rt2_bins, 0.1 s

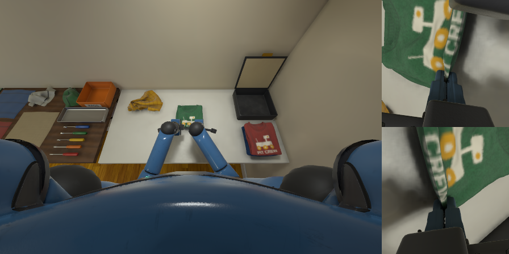R 483 -65 42, 51 -17 -84, 86 0 52, 7. L 484 71 42, 50 -18 -85, -86 0 -51, 6. Base. Head 0 63. Camera 94 0 796, 45 0 -89, 0 -100 0

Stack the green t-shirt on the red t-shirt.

0 129 128 131 128 128 128 255 128 128 131 128 128 128 255 128 128 128 128 128
